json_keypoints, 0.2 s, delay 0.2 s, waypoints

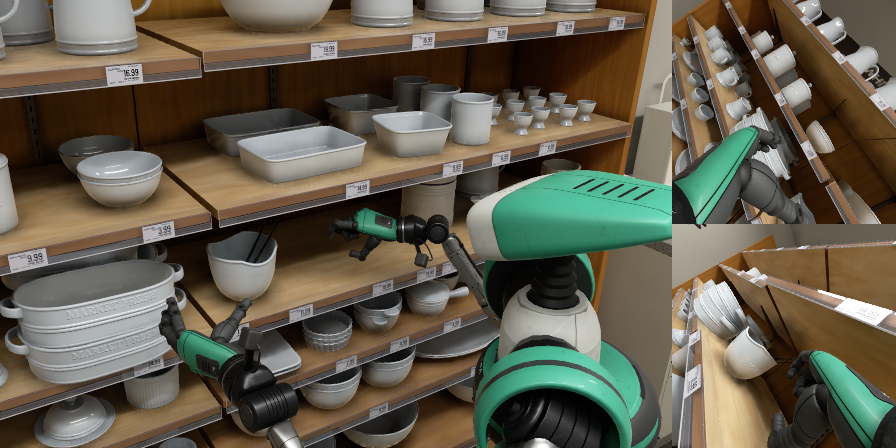R 439 -386 102, 75 -11 -66, 66 27 71, 34, tips 15 13 109, 15 80 111, 6 44 74, -10 40 66, -21 39 60. L 542 97 212, 25 -95 17, -97 -25 2, 96, tips 15 12 123, 21 -106 124, 4 -106 125, -13 -107 122, -28 -104 102. Camera 146 952 760, 20 -89 -40, -97 -22 1
{"right": {"points": [349.0, -372.9, 180.2, 421.1, -392.8, 82.6, 456.4, -378.3, 120.6], "thumb": [15.0, 13.2, 109.2], "index": [15.3, 80.5, 110.7], "middle": [6.4, 43.5, 74.1], "ring": [-9.7, 39.9, 66.0], "little": [-21.2, 38.7, 59.6]}, "left": {"points": [512.3, 211.7, 191.4, 486.0, 82.8, 213.1, 598.3, 111.6, 210.5], "thumb": [15.0, 12.0, 123.1], "index": [21.1, -105.6, 124.2], "middle": [4.0, -106.2, 125.3], "ring": [-12.6, -106.9, 121.5], "little": [-28.2, -104.4, 102.2]}}

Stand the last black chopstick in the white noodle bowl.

{"done": true}
